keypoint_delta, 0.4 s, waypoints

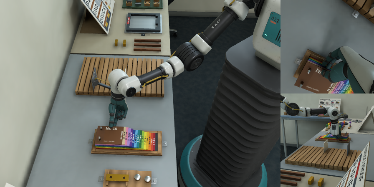R -125 992 722, -17 65 -74, 9 76 64, 9, tips 16 35 125, 24 59 126, 6 59 126, -10 42 60, -22 40 55. Base. Camera 1853, 0 74 68, 100 0 0

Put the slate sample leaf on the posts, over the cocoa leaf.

R456432547560533521543531535t499500500i499500500m500501500r500498505l501499503 B500500500
